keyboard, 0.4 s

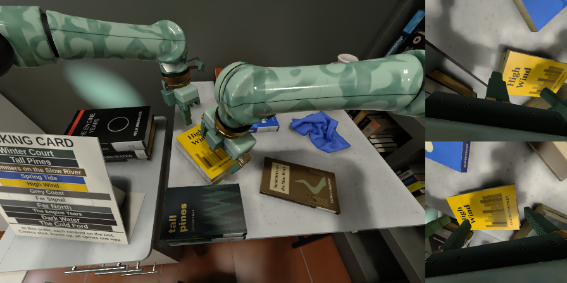R 16 357 255, -15 97 20, 60 25 -76, 110. L -76 373 376, 9 99 -11, 61 -14 -78, 0. Base. Head 9 52. Camera 1193, 0 78 62, 100 0 0

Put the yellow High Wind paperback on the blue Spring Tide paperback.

R> f3 s1 e1 x1 L> d5 f3 s7 e1
